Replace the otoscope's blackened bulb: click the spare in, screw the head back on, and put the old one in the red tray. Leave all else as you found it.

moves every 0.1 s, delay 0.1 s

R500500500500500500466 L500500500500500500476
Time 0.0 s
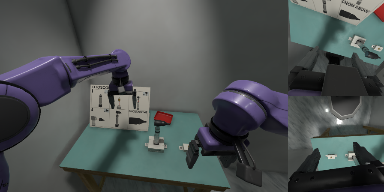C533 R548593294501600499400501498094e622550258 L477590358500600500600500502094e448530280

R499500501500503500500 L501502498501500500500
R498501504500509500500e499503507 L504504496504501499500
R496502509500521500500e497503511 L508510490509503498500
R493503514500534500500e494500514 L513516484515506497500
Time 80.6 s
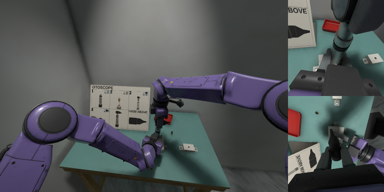C533 R520614352500600499508499400029e566533287 L521641356536545582591501459030e446554299

R501500501501512500500
R501500501501509500500
hold
hold
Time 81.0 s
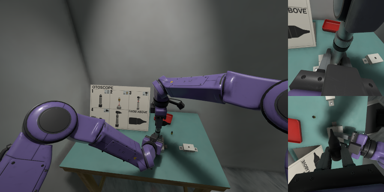C533 R520614352500600499492499400029e566533286 L521641356536545582591501459030e446554299

hold
hold
R500500500501502500500
R500500500501503500500
hold
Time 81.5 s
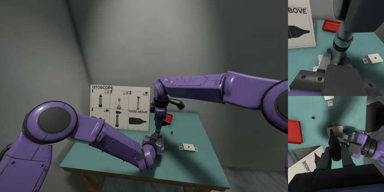C533 R520614352500600499490499401029e566533286 L521641356536545582591501459030e446554299

hold
hold
R500500501501502500500
R500500501501503500500
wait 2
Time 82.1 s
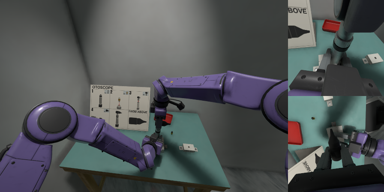C533 R520614352500600499488499401029e565533286 L521641356536545582591501459030e446554299

hold
hold
R500500500501500499525 L499500501500499500540
hold
R500500500501499500500
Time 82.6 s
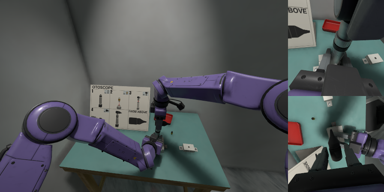C533 R520614352500600499487499401054e565533286 L521641356536545582591501460047e446554299

hold
R500499500 L500499499
R500495500 L499498496
R500489500 L497495492
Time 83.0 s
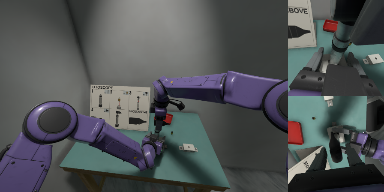C533 R520614352500600500488500401054e565532286 L521641356535545582592501460070e446554299

R500476500500498500500 L493491483
R502467501500495500500 L489485475
R507469505500482499500 L485481464
R514479509500467499500 L482477459
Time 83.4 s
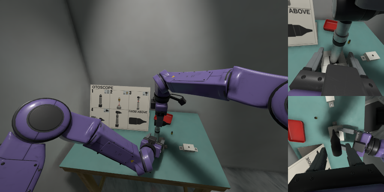C533 R520606352500600500491500400054e566531284 L519637350536545582592501460070e444551298

R520490514500453499500 L482477459
R525496518500444500500e516510509 L484480464e486477484
R527499520500440500500e516511510 L488485473
R528500521500438500500e515512510 L492490481
